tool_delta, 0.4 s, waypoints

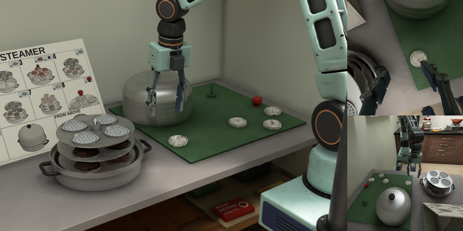R -20 505 1235, -7 99 10, 87 1 49, 72. Base. Camera 636, 0 40 92, 100 0 0

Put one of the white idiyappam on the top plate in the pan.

R498542540500492500500 B500500500
